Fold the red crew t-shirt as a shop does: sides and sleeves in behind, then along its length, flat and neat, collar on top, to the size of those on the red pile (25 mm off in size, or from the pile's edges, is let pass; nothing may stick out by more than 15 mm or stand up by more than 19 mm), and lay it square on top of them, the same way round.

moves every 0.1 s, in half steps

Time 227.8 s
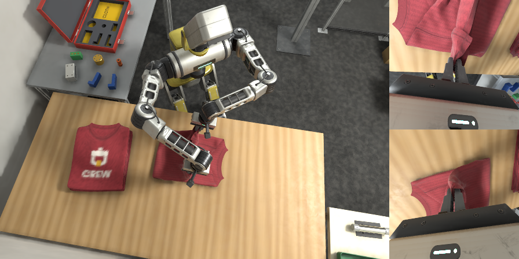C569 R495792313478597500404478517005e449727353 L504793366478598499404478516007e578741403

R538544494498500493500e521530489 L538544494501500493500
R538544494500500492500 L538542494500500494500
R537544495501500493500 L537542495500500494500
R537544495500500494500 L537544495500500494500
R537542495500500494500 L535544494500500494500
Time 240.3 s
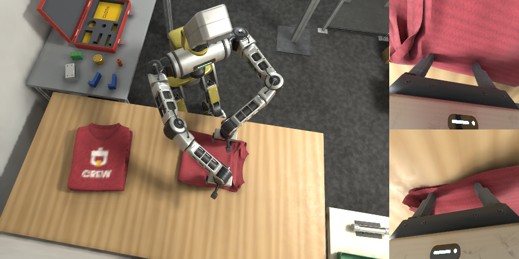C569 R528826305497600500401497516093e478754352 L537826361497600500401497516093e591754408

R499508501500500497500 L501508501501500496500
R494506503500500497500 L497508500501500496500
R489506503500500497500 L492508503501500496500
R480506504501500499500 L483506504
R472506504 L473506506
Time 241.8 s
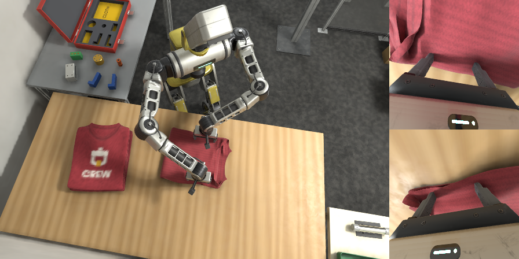C569 R503826310500600499401501516093e448746349 L512826365500600500401500516093e573754400

R456506506 L459506506
R456508506 L459506506
R456508506e465492506 L458506508
R456506506 L458506508
R456506506 L459506506
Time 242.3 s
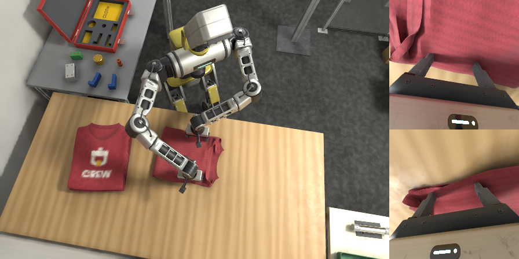C569 R493826311500600499401500516093e439744350 L502826367500600500401500516093e565754399

R458508505 L461506508
R462506506 L464506507
R466506504 L466506507
R472508504 L473506506
R479508502 L480506504
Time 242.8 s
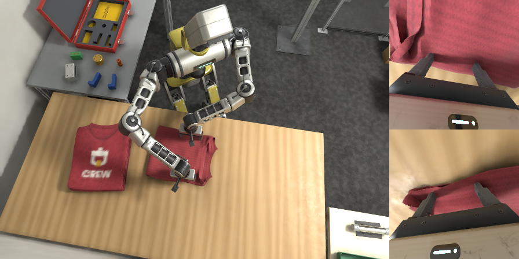C569 R485826313500600499401501516093e431744352 L494826368500600500401500516093e558755398

R487506502
hold
hold
hold
R496500502 L497500500
R496492502 L497490500
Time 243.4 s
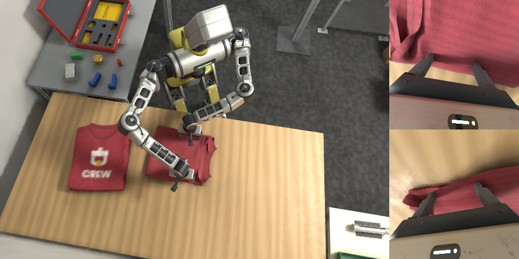C569 R484825313500600500401500516094e430743353 L493826368500600500401500516094e557755398

R497480500 L499480501
R499470499 L499470501
R500462500 L500464500
R501462501500500500484 L500462500500500500485
R504464501500500497500 L504464498500500497500
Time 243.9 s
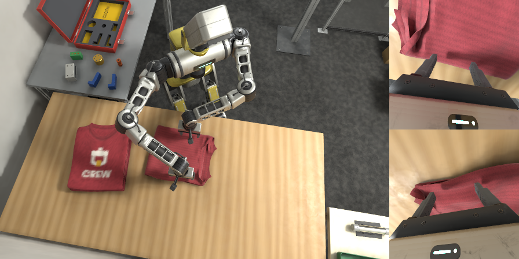C569 R484817313500600500401500516081e429740354 L493817368500600500401500516079e558751398

R509468502500500494461 L508466494498500496477
R517470505500500494500 L516470488500500494500
R527472509500500494483 L523474483500500492483
R535476513498500493500 L529478480500500492500
R533482511498500493492 L527482482500500494492
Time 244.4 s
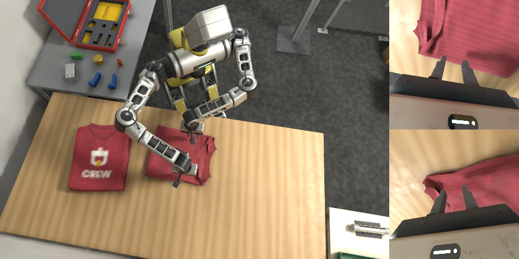C569 R490809315506600498402506516030e428738354 L499810364507600499402507516030e558746398

R527488509500500494500e508490500 L525486482498500496500
R520494508e508490500 L518492486500500497500
R510498504
hold
hold
R500500500 L500500500
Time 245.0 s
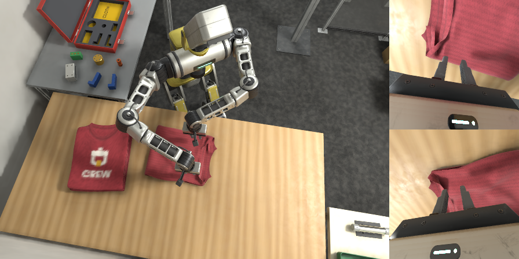C569 R494808316508600499402508516030e430736354 L502808362508600499402508516030e559744398

R500500500500500497497 L500502500499500499497
R501506501 L503506497
R503512506500500497493 L503512494500500497492
R505520507498500496500 L504520490500500494500
R505528507498500493494 L502528489498500493494
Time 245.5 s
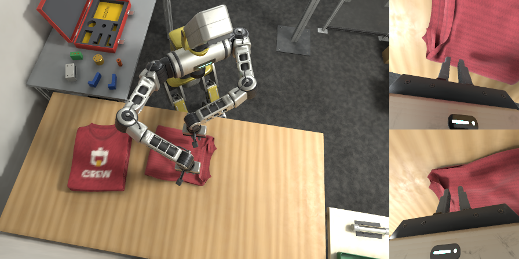C569 R495811317511599498402512516013e429737354 L502811361511599498402512516013e558745398

R506536505498500493500 L504534490498500493500
R504538504500500494500 L503538494500500494500
R503540503 L501540496
R500540500 L499540499499500499500
R500538500 L500536500
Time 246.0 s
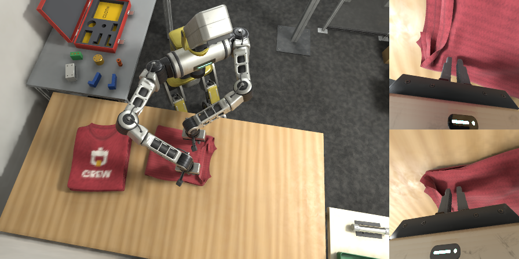C569 R495821318514599498402515516014e429742353 L503822359515599498402515516013e554751398

R500532500 L500532500
R500524500 L500526500
R501516499 L500518500
R500510500
R500506500500500500497
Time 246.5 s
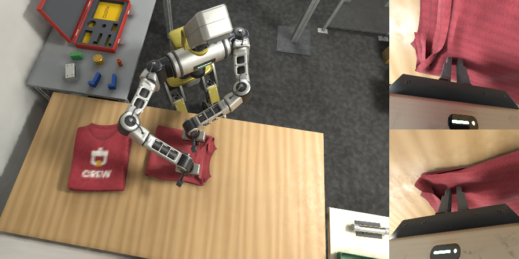C569 R495826318515599497402515516014e430744353 L502826359515599497402515516013e553753398

R500506500500500500509
hold
hold
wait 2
R504506498500500503508 L506506500502500504508
R507506498502500507516 L508506500502500507516
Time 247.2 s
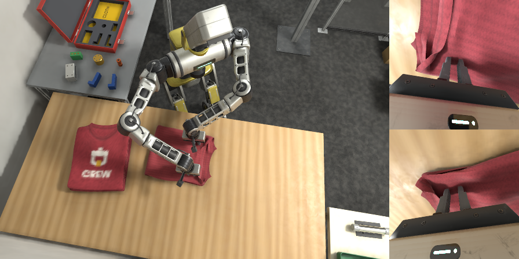C569 R496826318514599497402514516020e430744352 L503826359514599497402514516021e555753398

R507506498503500508500 L508506500503500508500
R507506498502500507508 L508508500502500507508
R510506498500500506500 L511506499502500504500
R508506500502500504508 L511506499502500504508
R510506498500500503500 L513506498
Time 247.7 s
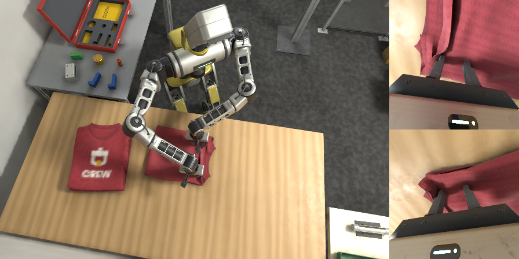C569 R498826317508600499402508516044e436744351 L505826359507600498402507516045e560754398

R508506500500500503508 L511506499501500501508
R510506498 L513506498
R508506500501500501508 L511506499501500501508
R511506499501500501500 L513506498
R510506498501500501508 L511506499500502500508
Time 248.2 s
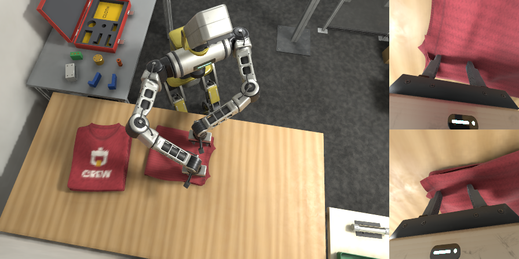C569 R501826317505600499401505516061e440744350 L507826358504600499401504516061e563754398

R510504498 L513506498
R508506500500500500508 L513506498500500500508
R511506499500500500500 L513506498
R510506498500500500508 L511506499501500499508
R510506498 L513506498
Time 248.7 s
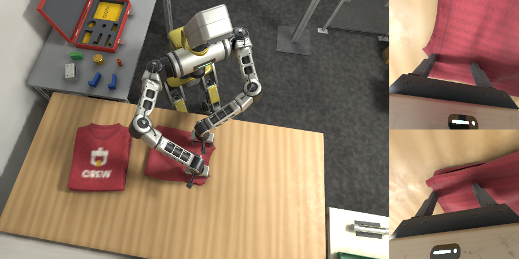C569 R503826316504600499401504516085e443744350 L510826358503600499401503516085e566754399

R508506500500500500507 L513506498501500499507
R511504499 L514506499
R510506498500500500508 L511506499500500497508
R510504498 L513504498500500497500
R508504500 L513504498
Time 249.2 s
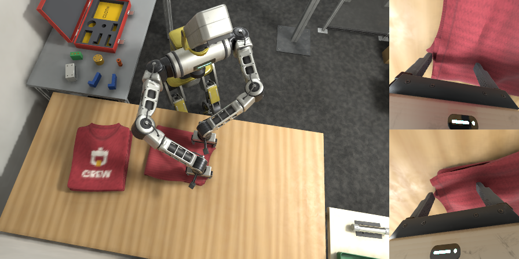C569 R505826316502600499401502516100e446744349 L512826358502600499401502516101e568754399

R507504498
hold
hold
hold
R503498500 L504498498
R503492500 L504492498
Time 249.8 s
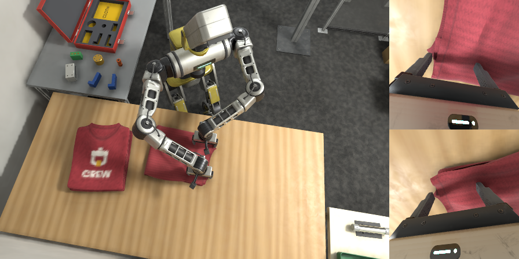C569 R506825316502600499401503516100e446744349 L513825357502600499401503516100e568754399

R503482500 L503482500
R500472500501500499494e497480503 L501474501500500500494
R500466500 L500466500
R500466497500500500482 L500464503500502500482
R497466492500502503500 L502466510501502501500
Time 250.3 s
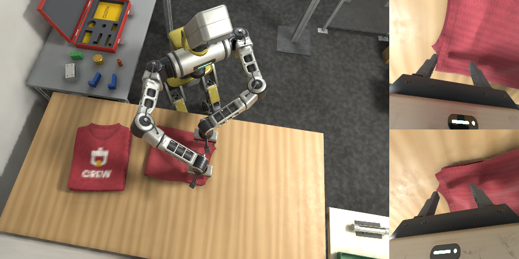C569 R506818315503600500401503517076e445740350 L513818358503600499402503517076e569750400

R494466486500504503486 L502468515500502503486
R493472480500502503500 L504472520500502503500
R492478476500502503493 L504478522500502503493
R493484480 L505484518
R497488486501502501500 L503490514501502501500
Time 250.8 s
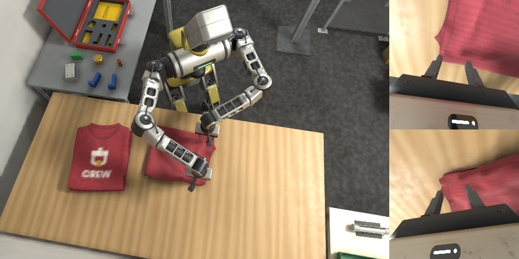C569 R504811311501600500402501519055e446738350 L515811363500600499402500518055e575746401

L500494508
L500498503
hold
hold
R499506499 L500506500
R499512499499500501497 L500512500500500500497
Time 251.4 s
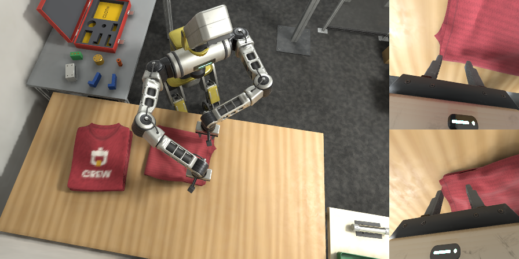C569 R504811310500600500402500519054e447738350 L515811364500600500402500519055e575746401

R499520499 L499520501
R499524501 L499526501500500503500
R499530501500500503500 L500532500
R499536501 L499534499
R500538500 L497536500501500501500
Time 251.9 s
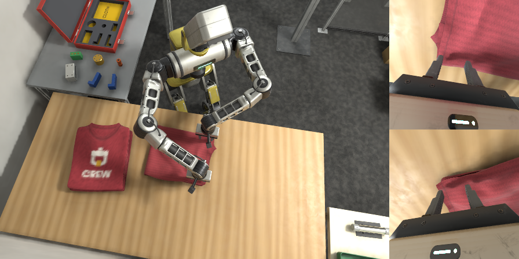C569 R504819310498600500402498519052e448741349 L514819364499600500402498519052e575750401

R500536500 L500536500
R500532500 L500532500
R500528500 L500528500
R500520500500500500497 L500522500
R500514500500500500496 L500516500499500501497
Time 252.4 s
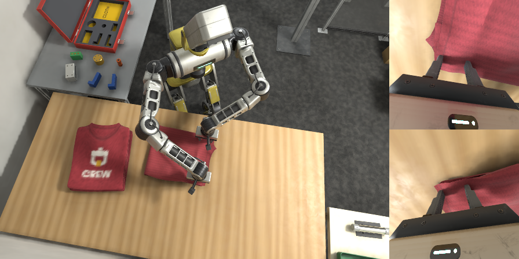C569 R504826310498600500402498519048e449745349 L514826364498600501402498519051e575754401

R500510500
hold
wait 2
R500508500501500501503
hold
hold
